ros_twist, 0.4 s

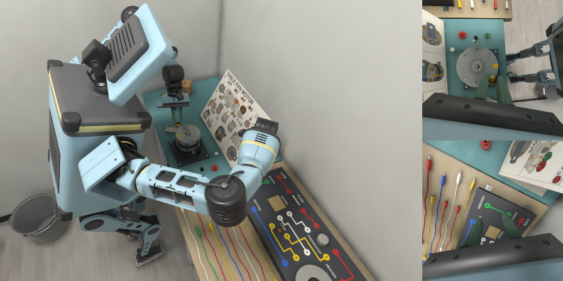R 496 -355 1013, -1 -1 -100, 86 52 -1, 42. L 336 7 1026, -15 -38 -91, -92 38 0, 18. Base. Camera 50 -741 1794, 35 56 -75, 86 -50 3

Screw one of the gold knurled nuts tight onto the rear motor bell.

right_twist: {linear: {x: 0.000, y: 0.000, z: 0.000}, angular: {x: 0.00, y: 0.00, z: 0.00}}
right_gripper: {position: 0.042}
left_twist: {linear: {x: -0.001, y: -0.001, z: -0.022}, angular: {x: 0.00, y: 0.00, z: 0.00}}
left_gripper: {position: 0.000}
cmd_vel: {linear: {x: 0.000, y: 0.000}, angular: {z: 0.000}}
